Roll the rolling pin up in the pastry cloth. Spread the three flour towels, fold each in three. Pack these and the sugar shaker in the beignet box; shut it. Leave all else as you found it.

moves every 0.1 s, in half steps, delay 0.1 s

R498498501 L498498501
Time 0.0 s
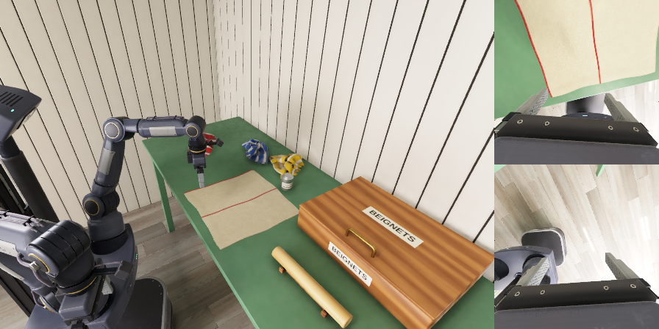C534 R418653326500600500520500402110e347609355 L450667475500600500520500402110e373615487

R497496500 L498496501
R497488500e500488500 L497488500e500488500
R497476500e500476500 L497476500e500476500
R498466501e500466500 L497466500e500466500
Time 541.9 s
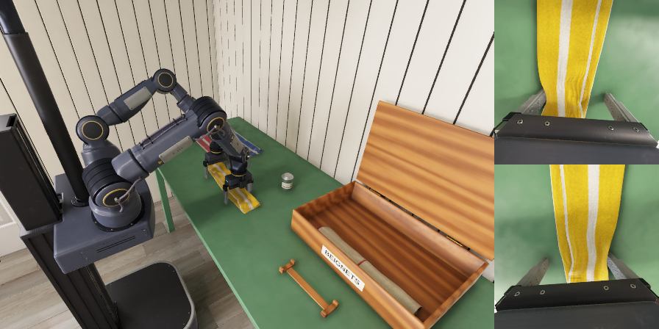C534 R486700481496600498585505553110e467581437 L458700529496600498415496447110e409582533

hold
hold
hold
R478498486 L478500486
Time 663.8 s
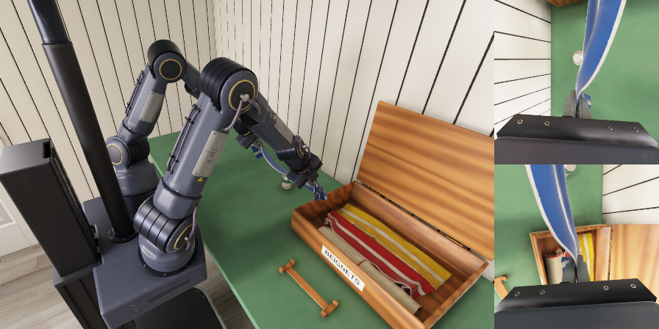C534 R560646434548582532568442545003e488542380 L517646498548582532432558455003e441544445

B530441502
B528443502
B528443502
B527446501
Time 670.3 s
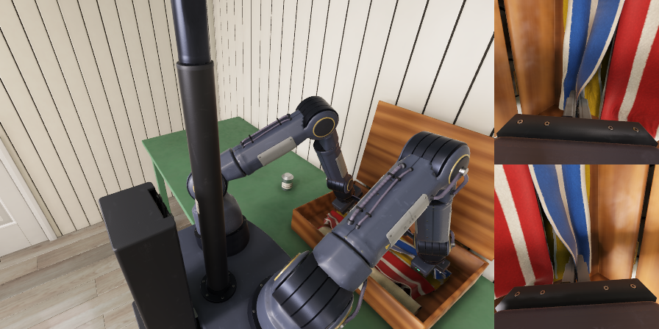C534 R645691386545584529572446545003e586571358 L604691451546584529429554455003e543574414

R495502496498500501500 L494500499498500501500
hold
hold
hold
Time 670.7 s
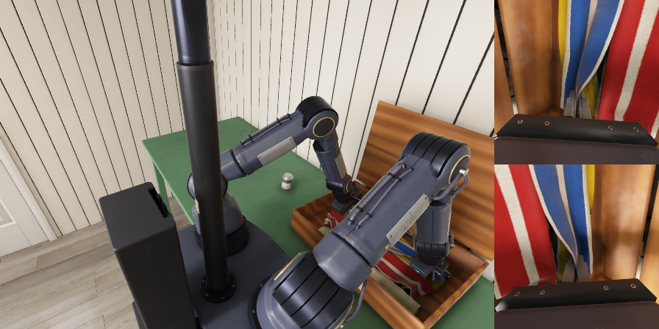C534 R644692385545585528572447545003e586571357 L603692451545585528428553455003e543574415

hold
R498498501
R498496501 L500498500
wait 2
L497500500
hold
R499498498500500500510 L497498500500500500510
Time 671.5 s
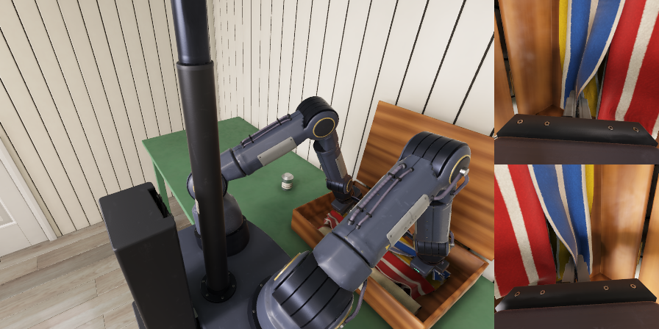C534 R644692385545585528572447545003e586571357 L603692451545585528428553455003e543574415

R497498500500500500507 L497496500500500500507
R497496500500500500515 L497496500500500500515
R496496498 L497496500
R496496498500500500516 L496496498500500500514
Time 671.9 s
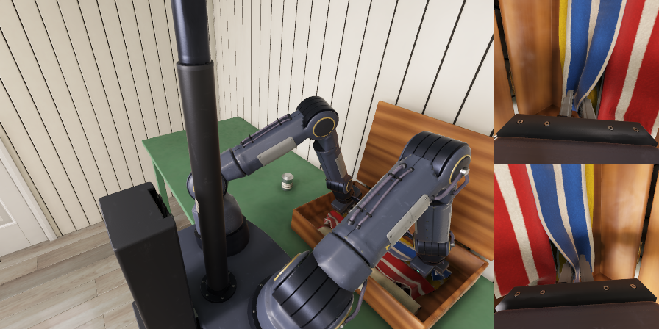C534 R644691385545585528572447545010e586571357 L603692451545585528428553455013e543574414

L496496498
R497496500500500500517 L496496498500500500526
R496496498
R496496498 L497498500
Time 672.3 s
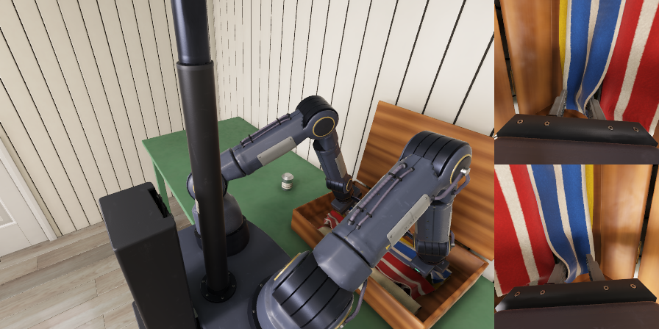C534 R644691385544585528572447545036e586570357 L603691450545585528428553455036e542573414

hold
R493496497 L493496497
R488496494497500502500 L488494494498500504500
R484494492496500505500 L483494490496500505500
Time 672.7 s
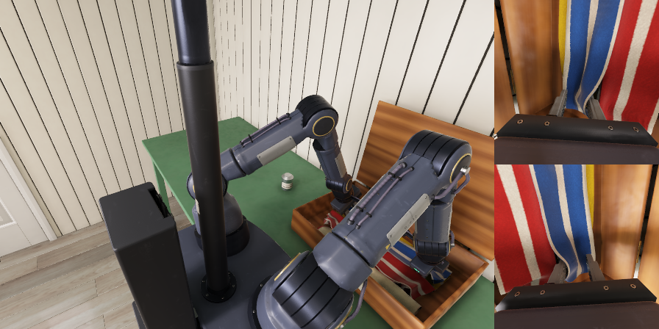C534 R643691384544585528572448545036e585570357 L602691450544585528428552455036e542573414

R483492490496500505500 L482494488496500505500
R482494488496500505500 L481494491496500505500
R481494491496500505500 L483494490496500505500
R483494490497500507500 L483494490497500507500
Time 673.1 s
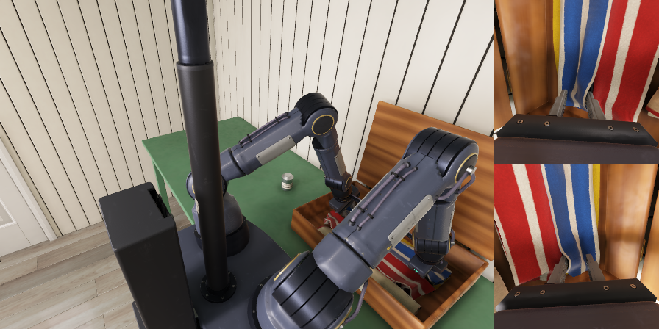C534 R640690382541588525574452547036e585567354 L599690448541588525426548453036e541570412

R483494490497500507500 L483494490497500507500
R486486491494500509500 L484486492494500509500e499494471
R486470495491500514500 L488470494491500514500
R492458496490500517500 L494458495489500515500
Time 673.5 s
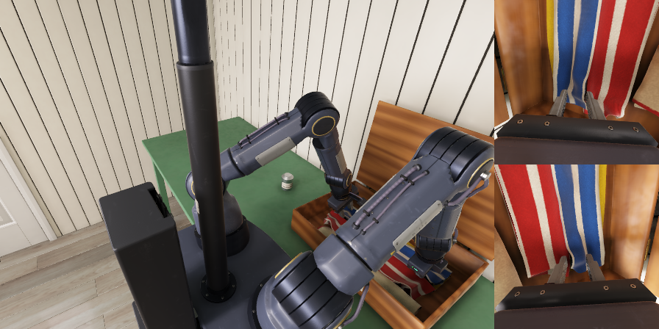C534 R636687380535591522577459548036e586565348 L595687446535591522423541452036e540569408

R494454495488500518500 L492454496488500518500
R492454496488500518500 L492454496488500518500
R490452497488500518500 L490454497488500518500
R490464497491500514500 L492466499491500514500
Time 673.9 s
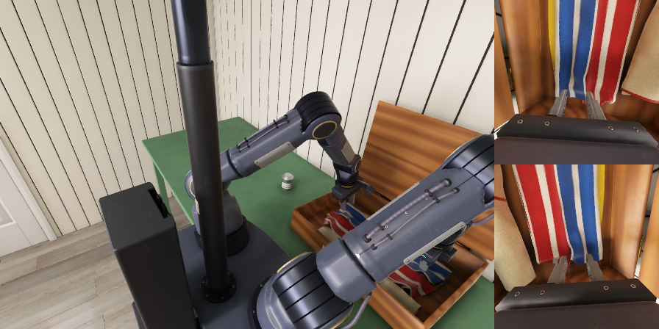C534 R635678379522597514582474551036e589561334 L594677445522596514418526449036e539566400

R494482499 L494484499
hold
hold
hold
L489488508500500503500e500500497
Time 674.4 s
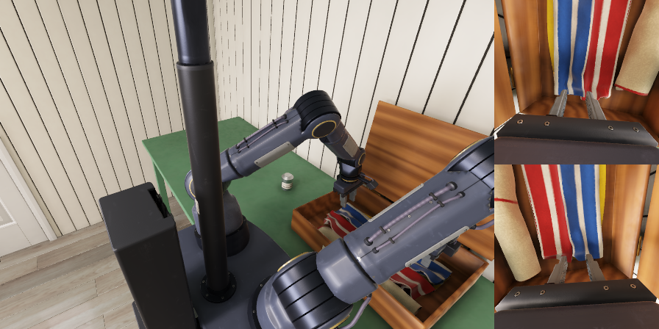C534 R635674379518598511583479552036e589560331 L594674445518598511417521448036e538565399

L480478517496500505500
L478474521496500505500
L476476525496498505508
L464484539496500505500
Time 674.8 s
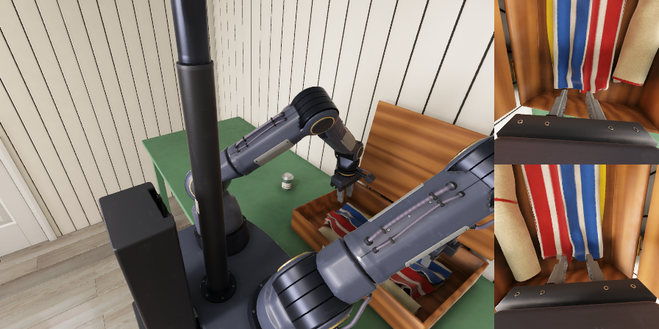C534 R635674379518598511583479552036e589560331 L590670448515599509416517448036e537563401

L448494555496500505517
L441500565496500505500e491494546
L441500565498500504525
L442498564498500504500
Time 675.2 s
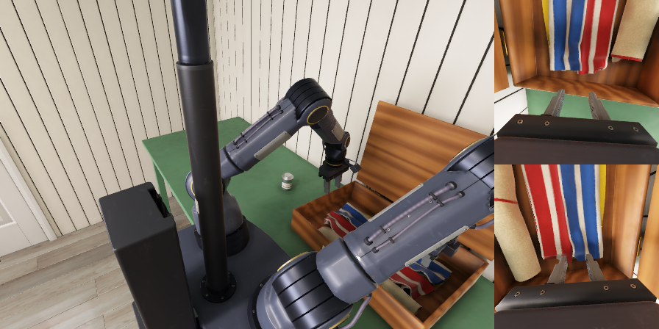C534 R635674379518598511583479552036e589560331 L580669460511599506416512447054e535561409

L441498565498500504508
L441498565496500505500
L441500565497500507508e491506546
L444498565499500506500e492508543
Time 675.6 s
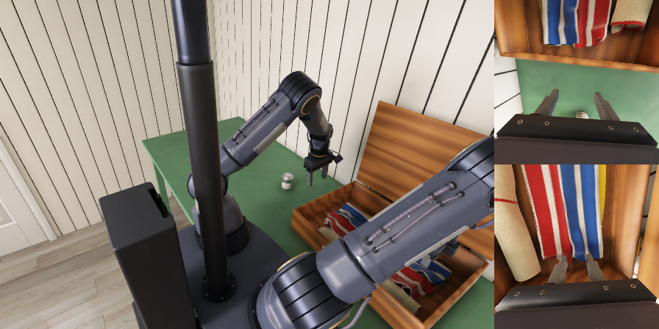C534 R635674379518598511583479552036e589560331 L568669474507600504416508447075e531559420

L442498564498500504508e488508545
L442498564498500504500
L442500564498500504500
L453510551498500504500
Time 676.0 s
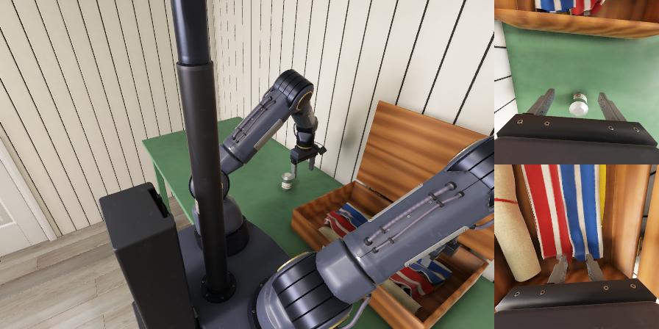C534 R635674379518598511583479552036e589560331 L556669488504600503415505447085e528561430

L464520539498500504500
L466524535
L466524535498500501500e502526533
L467524533498500501500
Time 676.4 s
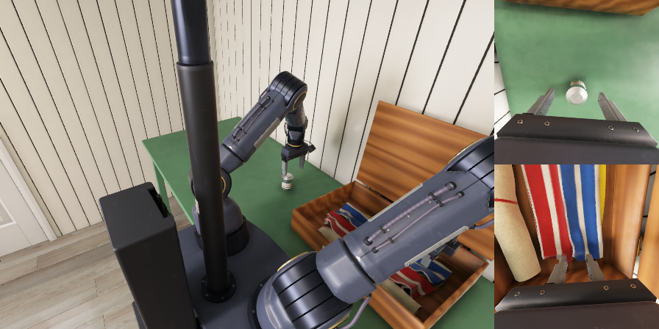C534 R635674379518598511583479552036e589560331 L547673497501600501415502447085e526564439

L471522531500500503500
L481514521
L492504506
hold
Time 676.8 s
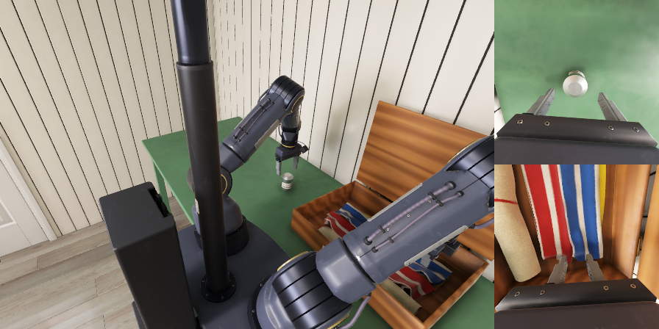C534 R635674379518598511583479552036e589560331 L542678503500600500415500447085e526568445

hold
hold
hold
L500510497500500500497
L503522498500500500495
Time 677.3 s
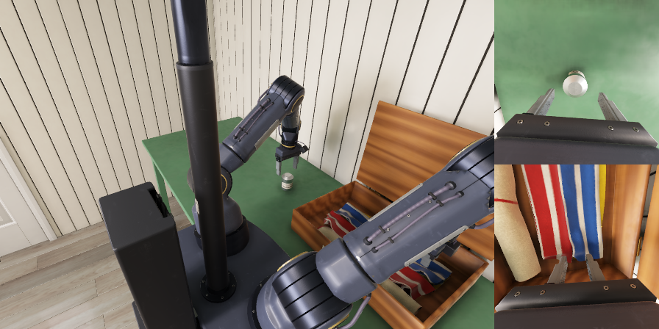C534 R635674379518598511583479552036e589560331 L543677503500600500415500447085e526568445

L503528498
L503528498
L500528497500500500497
L499528498
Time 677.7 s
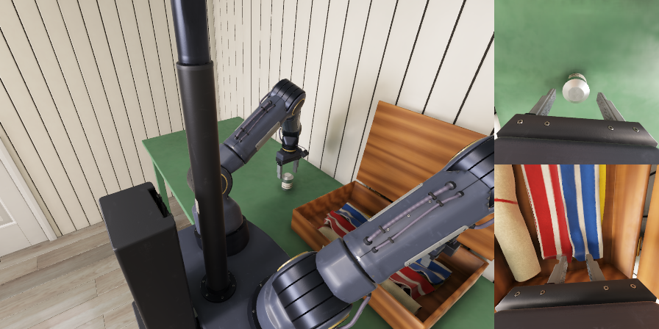C534 R635674379518598511583479552036e589560331 L544684503500600500415500447077e528573447

L499528498
L499530498
L499528498
L499526498e511522505
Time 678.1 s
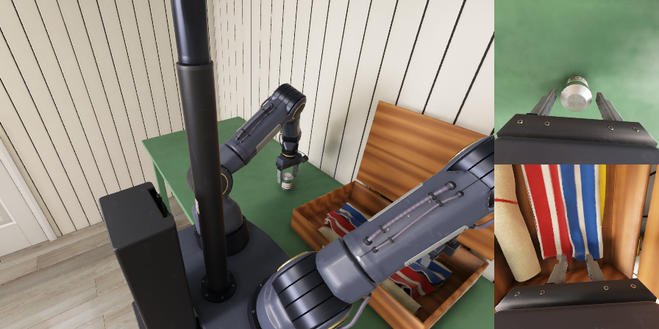C534 R635674379518598511583479552036e589560331 L544690503500600500415500447077e528576449

L499516498
hold
hold
L497498500500500500495
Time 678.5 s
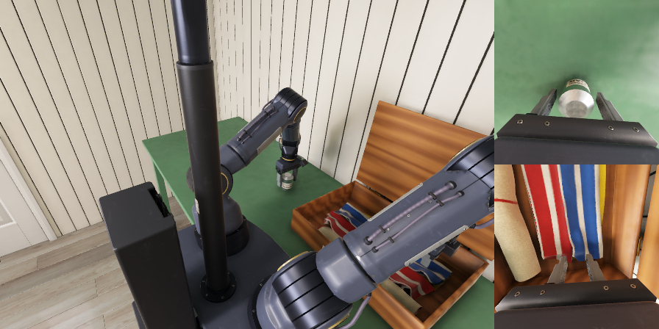C534 R635674379518598511583479552036e589560331 L544694502500600500415500447077e530579449

hold
L499498498
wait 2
L499498498500500500495
hold
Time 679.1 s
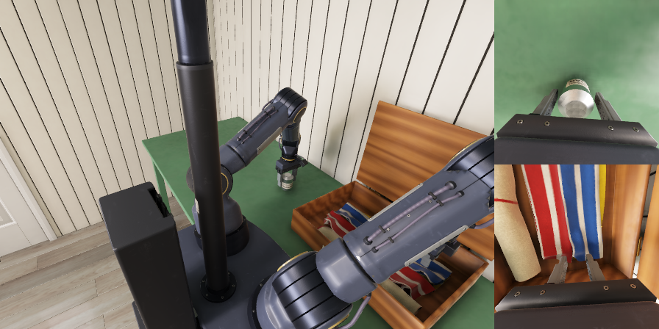C534 R635674379518598511583479552036e589560331 L544694502500600500415500447072e530579449

L498498501500500500495
hold
L499498498500500500495
hold
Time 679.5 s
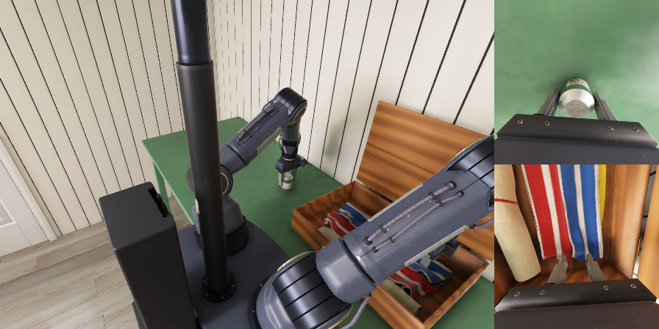C534 R635674379518598511583479552036e589560331 L544693503500600500415500447057e530579449

L499498498502500499495
hold
hold
hold
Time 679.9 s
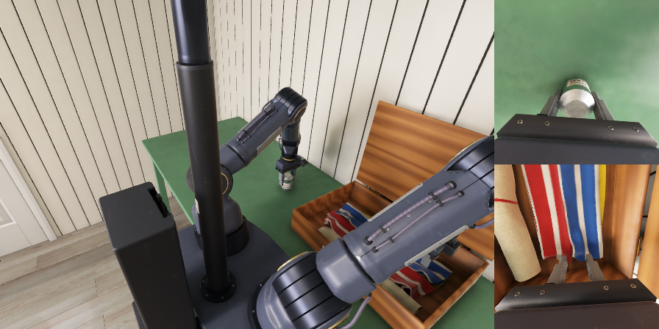C534 R635674379518598511583479552036e589560331 L544693502500600500415500447055e530578449

L499500498500500500495
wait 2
L498484497
L499466496
L499458496
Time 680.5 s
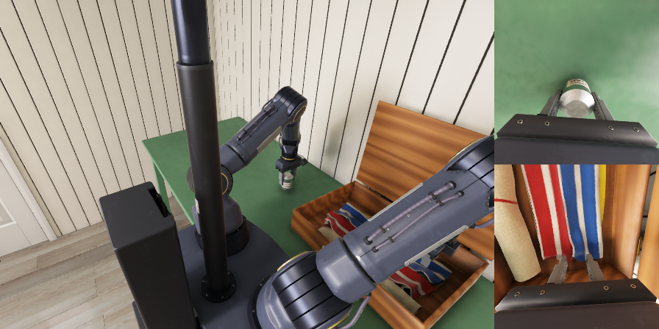C534 R635674379518598511583479552036e589560331 L544692502500600500415500447055e529578449

L498456494
L498458494
L501458492
L505456479e500474473
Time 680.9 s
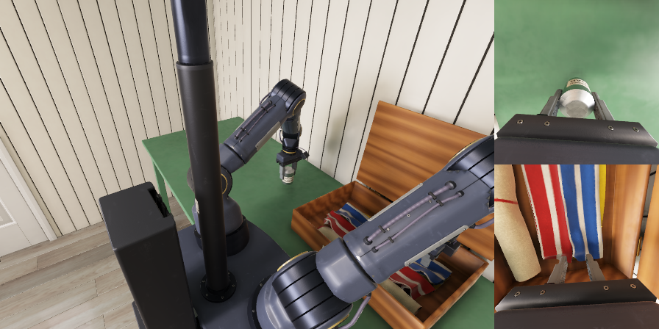C534 R635674379518598511583479552036e589560331 L544682501500600500415500447055e527570445

L507452465e502468462
L510448459
L508448457
L508448457
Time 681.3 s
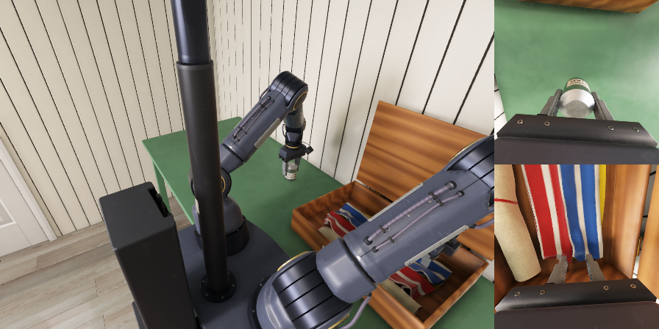C534 R635674379518598511583479552036e589560331 L546671493500600501415500447055e526561436

L510452456
L513464449
L515480442e503482456
L514486438e504486455
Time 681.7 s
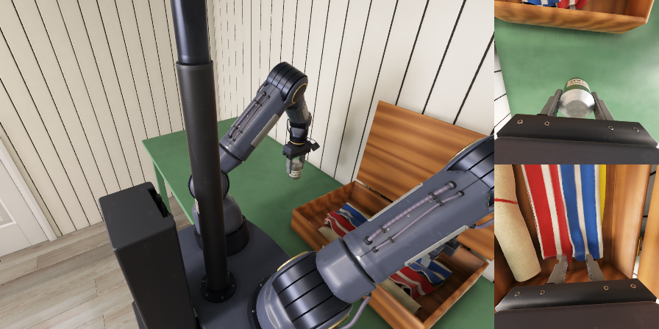C534 R635674379518598511583479552036e589560331 L548664484500600500415500447055e524556429

L514488438e501486457
L515486435e498484457
L515488435e498486457
L515492432e497490455
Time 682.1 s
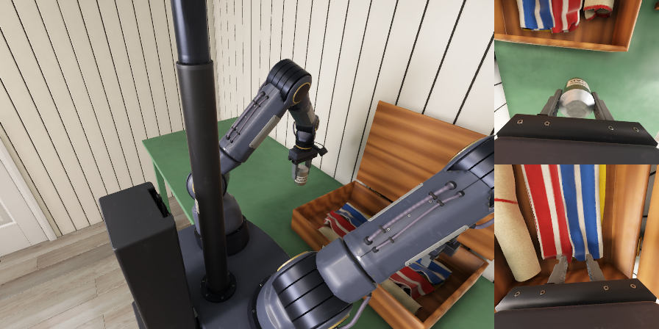C534 R635674379518598511583479552036e589560331 L552661470500600500415500447055e523552419

L515498428e499492454
L514500423e499492451
L514500423e499494451
L513500422e497496451
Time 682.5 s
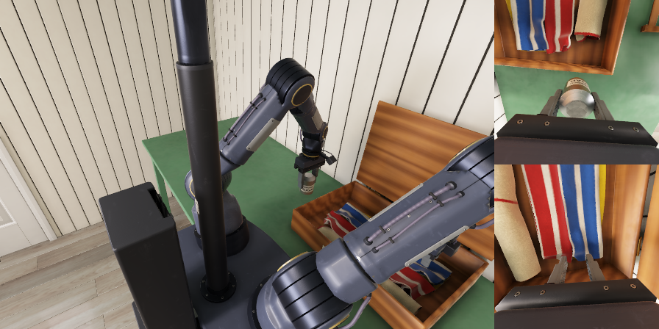C534 R635674379518598511583479552036e589560331 L556661455500600501415500447055e523549409

L513500426e496496454
L510504446e502502469
L507510465e507506483
L505514476e510508490
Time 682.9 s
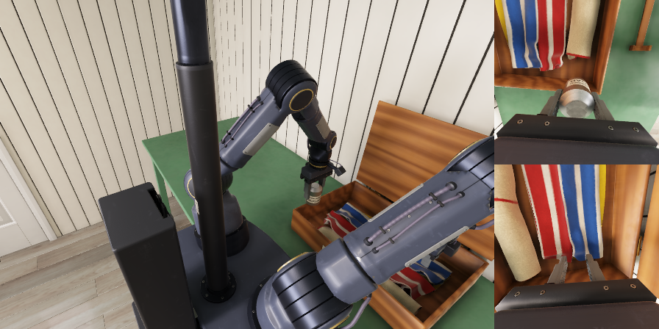C534 R635674379518598511583479552036e589560331 L558662441500600501415500447055e522548399

L505512479e509508491
L502506486
hold
L497498500
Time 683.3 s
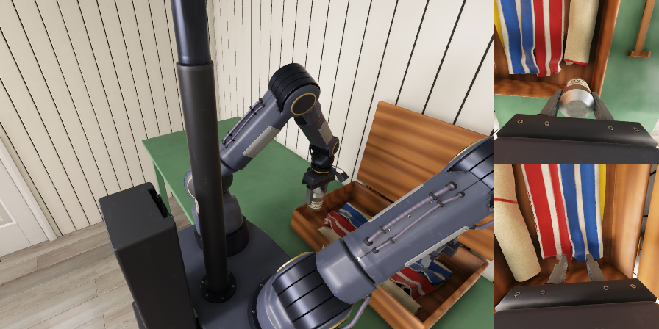C534 R635674379518598511583479552036e589560331 L560665437500600500415500447055e523549396

hold
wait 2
L497518500
L498540501
L498548501
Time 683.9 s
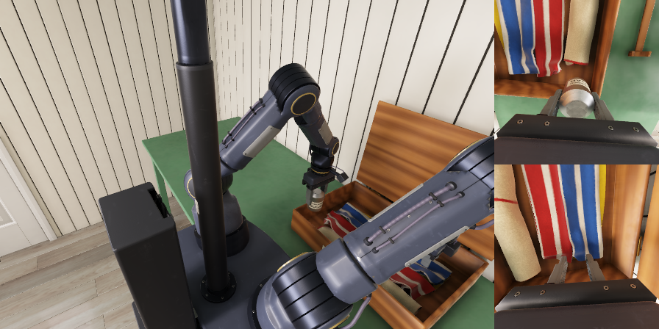C534 R635674379518598511583479552036e589560331 L559668437500600500415500447055e526551398

L498546501
L497546500e529528513
L497546500e529530513
L500546500e527530517
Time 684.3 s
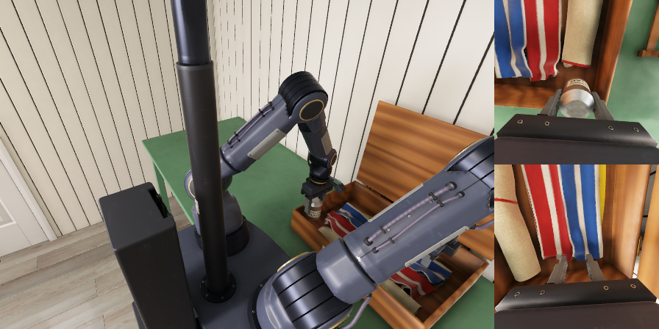C534 R635674379518598511583479552036e589560331 L560677437500600500415500447055e530556401

L500544500e526530518
L497532500e519522513
L497520500
L497514500
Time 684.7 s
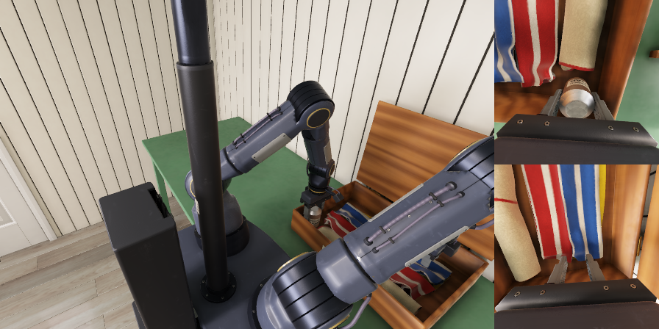C534 R635674379518598511583479552036e589560331 L560687437500600500415500447055e536562404

L497512500
L497512500
L497510500
L498506501
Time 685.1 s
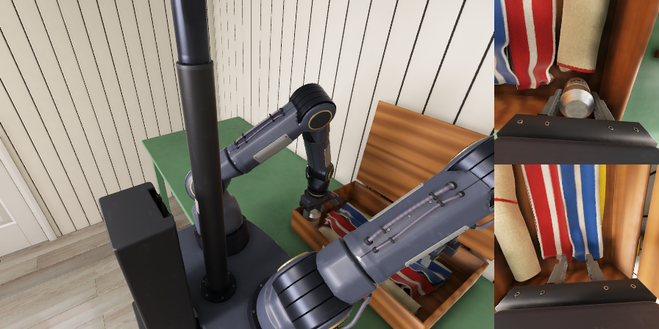C534 R635674379518598511583479552036e589560331 L560690437500600500415500447055e537563405

hold
hold
hold
L497498500500500500512
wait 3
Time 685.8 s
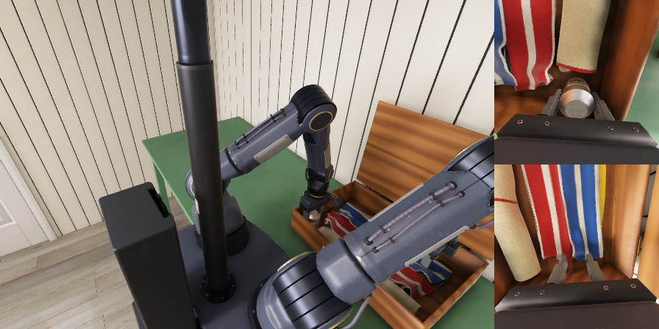C534 R635674379518598511583479552036e589560331 L560691437500600500415500447055e537564406

hold
hold
L497490500
L497470500
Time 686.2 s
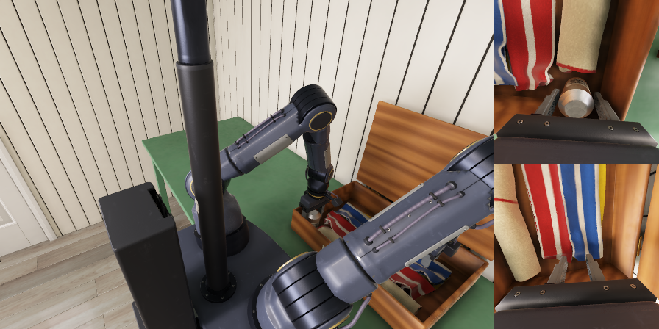C534 R635674379518598511583479552036e589560331 L560691437500600500415500447067e537564406

L497456500
L499452498
L500456500e480478480
L498454501e480478480
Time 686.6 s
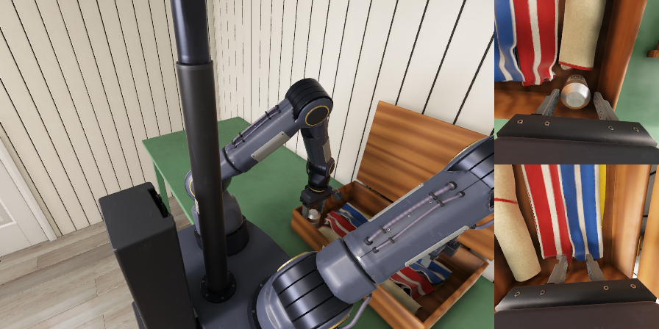C534 R635674379518598511583479552036e589560331 L560683437500600500415500447067e533559403

L500452503500500497500e477476482
L505450504504500495500e472474485
L509450506505500494500e471476487
L510448507504500492500e471476487
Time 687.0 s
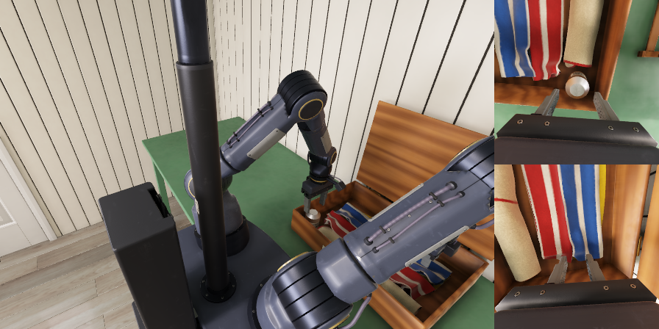C534 R635674379518598511583479552036e589560331 L560673438502600501415502447067e528553399

L506460505503500493500
L501480502
hold
L498500501
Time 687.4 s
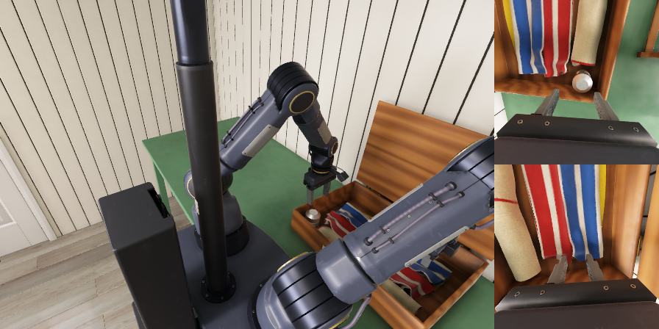C534 R635674379518598511583479552036e589560331 L562665439506600504415507447067e522549397

hold
R494484502 L502484503502500496500
R489460505502500499500 L513458508504500492500
R485442506502500496500 L521438512507500490500
